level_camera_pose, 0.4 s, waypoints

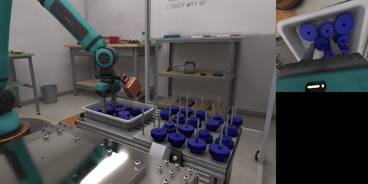R -133 274 788, -2 100 3, 58 -1 81, 50. Camera 300, 0 25 97, 100 1 0
R467568447498600503558499581050

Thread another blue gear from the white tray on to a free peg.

R467556447498600503558499581042
